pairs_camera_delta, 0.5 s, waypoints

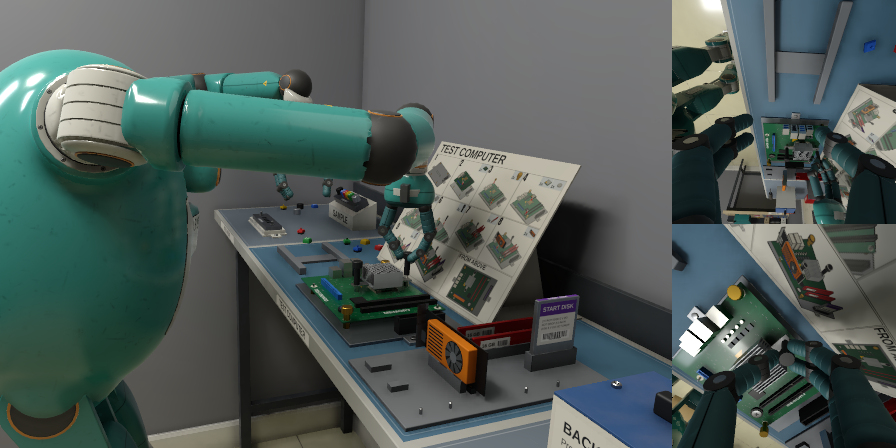R 130 52 1044, -2 97 23, 94 9 -32, 7, tips 0 -12 145, 12 12 146, -12 12 146. L -61 -70 1204, 11 98 -13, 94 -6 34, 68, tips 0 43 145, 12 -42 147, -12 -42 147. Base. Camera 1223, 2 -97 -23

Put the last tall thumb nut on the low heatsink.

R: position x=+0 y=+7 z=+3 rotation rx=+0.0 ry=+0.0 rz=-0.1 grip=-7 thumb thumb_x=+0 thumb_y=+11 thumb_z=-5 index index_x=+0 index_y=-9 index_z=-3 middle middle_x=+0 middle_y=-9 middle_z=-3 | L: position x=+0 y=+0 z=+0 grip=+1 thumb thumb_x=+0 thumb_y=+0 thumb_z=+0 middle middle_x=+0 middle_y=-1 middle_z=+0 | base forward=+0 left=+0 turn_left=+0.0
